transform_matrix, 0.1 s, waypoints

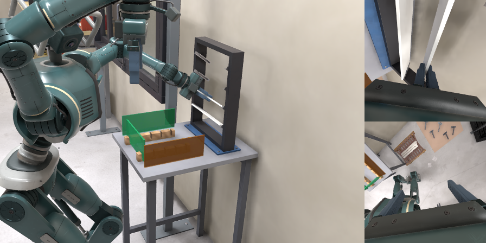R 313 -364 520, 0 0 -100, 0 -100 0, 110. L 580 337 203, 84 2 -54, 52 22 82, 6. Base. Camera 371 -1213 765, 6 91 -40, 100 -5 4
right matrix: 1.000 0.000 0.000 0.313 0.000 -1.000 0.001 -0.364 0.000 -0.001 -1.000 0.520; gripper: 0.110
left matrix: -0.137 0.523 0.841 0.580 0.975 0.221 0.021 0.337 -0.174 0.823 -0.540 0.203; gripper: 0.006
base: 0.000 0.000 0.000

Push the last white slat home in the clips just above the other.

right matrix: 1.000 0.000 0.000 0.313 0.000 -1.000 0.001 -0.365 0.000 -0.001 -1.000 0.520
left matrix: -0.137 0.523 0.841 0.582 0.975 0.221 0.021 0.337 -0.175 0.823 -0.540 0.204; gripper: 0.018
base: 0.000 0.000 0.001
